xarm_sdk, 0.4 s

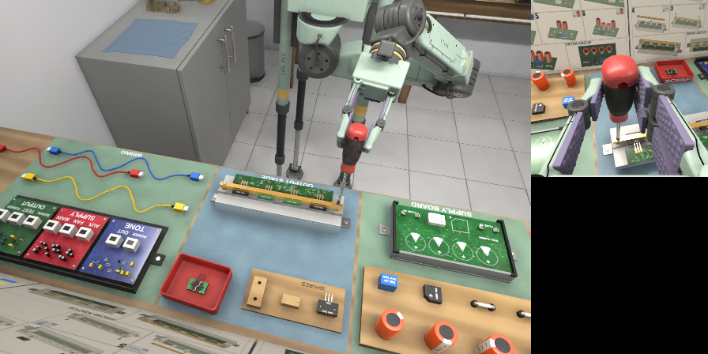R 650 168 233, 91 -7 -42, -7 -100 2, 32. Camera 1102 182 622, -61 -24 -75, -36 93 -1
arm.set_servo_cartesian([650.0, 167.6, 233.0, 177.5, -65.2, -1.6])
arm.set_gripper_position(229)

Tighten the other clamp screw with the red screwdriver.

arm.set_servo_cartesian([653.0, 170.7, 229.1, 177.3, -64.5, -18.6])
arm.set_gripper_position(0)
